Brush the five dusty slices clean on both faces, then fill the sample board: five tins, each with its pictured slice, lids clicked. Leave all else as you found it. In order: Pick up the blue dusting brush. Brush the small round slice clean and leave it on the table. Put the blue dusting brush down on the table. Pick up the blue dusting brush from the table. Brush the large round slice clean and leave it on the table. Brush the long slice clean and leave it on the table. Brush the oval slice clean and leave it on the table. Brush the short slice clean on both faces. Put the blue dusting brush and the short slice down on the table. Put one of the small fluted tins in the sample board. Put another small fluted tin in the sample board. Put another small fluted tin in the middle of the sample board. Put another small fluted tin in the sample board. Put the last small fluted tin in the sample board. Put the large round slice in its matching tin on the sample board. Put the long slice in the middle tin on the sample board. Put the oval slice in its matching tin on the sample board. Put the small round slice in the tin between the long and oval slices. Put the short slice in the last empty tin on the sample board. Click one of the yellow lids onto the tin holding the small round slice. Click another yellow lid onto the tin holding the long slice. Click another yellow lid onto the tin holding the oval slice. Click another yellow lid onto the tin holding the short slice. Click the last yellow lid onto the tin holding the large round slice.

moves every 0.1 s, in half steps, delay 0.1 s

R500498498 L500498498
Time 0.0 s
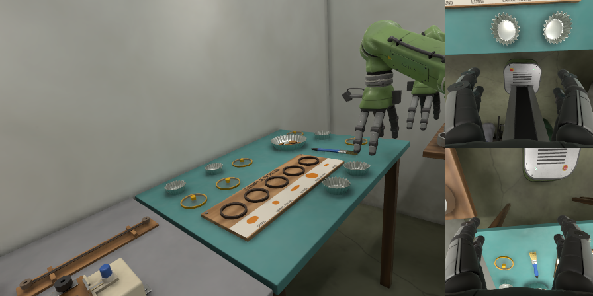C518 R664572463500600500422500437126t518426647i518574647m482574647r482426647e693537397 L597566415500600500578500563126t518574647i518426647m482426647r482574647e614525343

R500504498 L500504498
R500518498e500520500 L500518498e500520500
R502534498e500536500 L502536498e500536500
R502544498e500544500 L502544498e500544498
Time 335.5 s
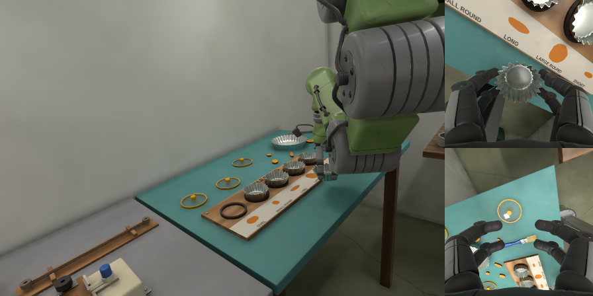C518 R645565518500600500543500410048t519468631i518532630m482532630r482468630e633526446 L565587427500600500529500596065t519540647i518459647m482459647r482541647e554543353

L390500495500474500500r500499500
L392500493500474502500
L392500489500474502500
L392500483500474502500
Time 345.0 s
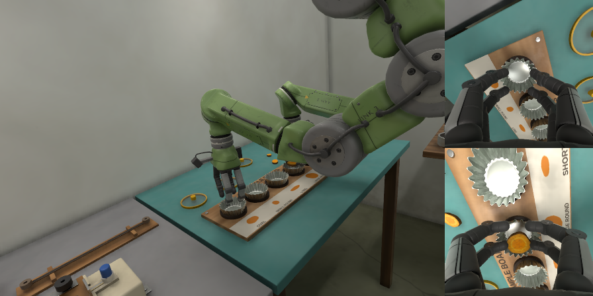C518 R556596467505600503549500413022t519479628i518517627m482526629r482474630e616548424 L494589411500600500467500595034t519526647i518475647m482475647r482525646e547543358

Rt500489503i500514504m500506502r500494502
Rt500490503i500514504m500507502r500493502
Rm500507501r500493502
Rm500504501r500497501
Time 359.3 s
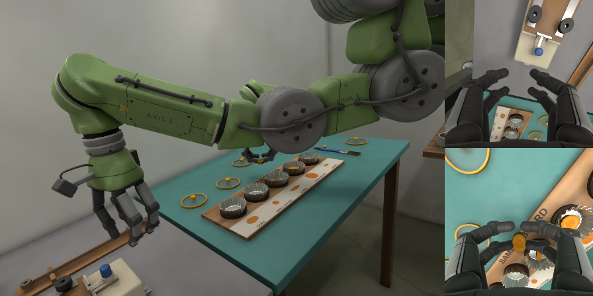C518 R523590468501600507598500482007t519487628i518510626m482518629r482482629e592540433 L451565347500600500416500554034t519526647i518475647m482475647r482525646e524526350

R449498403
R449498403
R451500401
R451498401
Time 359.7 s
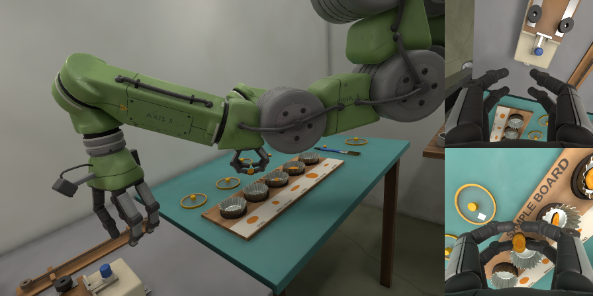C518 R512590448501600507598500482007t519487628i518510626m482518629r482482629e585539426 L451565347500600500416500554034t519526647i518475647m482475647r482525646e524526350

R449498403
R449498403
R453502407
R459508417
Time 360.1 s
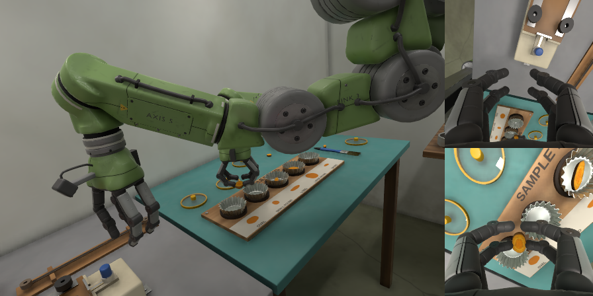C518 R501591427502600507598500482007t519487628i518510626m482518629r482482629e577536419 L451565347500600500416500554034t519526647i518475647m482475647r482525646e524526350

R477522450498502502500
R494532484
R504524502 L504498500
R504508504
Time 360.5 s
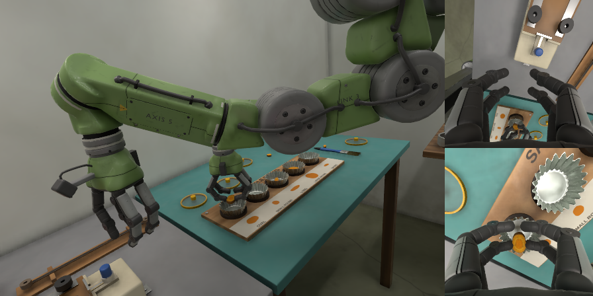C518 R494595415502600507598500481007t519487628i518510626m482518629r482482629e571534415 L450565347500600500416500554034t519526647i518475647m482475647r482525646e524526350

hold
hold
hold
hold
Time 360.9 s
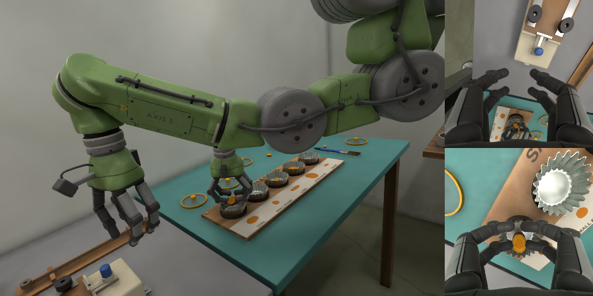C518 R495596416501600506598500481007t519487628i518510626m482518629r482482629e571535415 L451565347500600500416500554034t519526647i518475647m482475647r482525646e524526350

hold
L506496502
R504498500
R504498500
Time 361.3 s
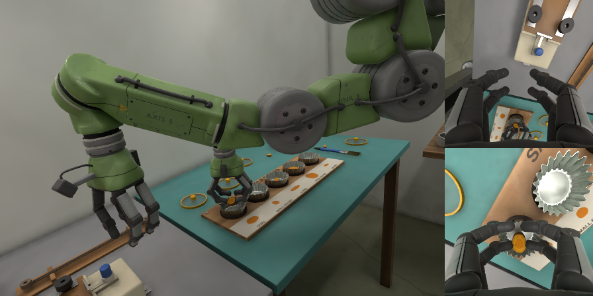C518 R495596416501600506598500481007t519487628i518510626m482518629r482482629e571535415 L451565347500600500416500554034t519526647i518475647m482475647r482525646e524526350

hold
hold
Rt500498501i500501501m500493497r500507497
Rt500493502i500508503m500500499r500500499
Rt500487503i500515504m500508501r500492501
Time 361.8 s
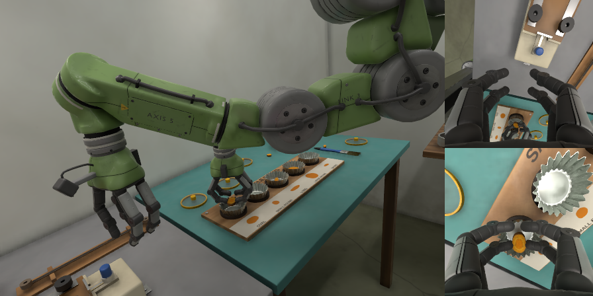C518 R495596416501600506598500481009t519486628i518511627m482518629r482482629e572535415 L451565347500600500416500554034t519526647i518475647m482475647r482525646e524525350

Rt500487502i500517503m500510501r500489501
Rm500510501r500489501
Rm500506501r500494501
Rm500502500r500498500
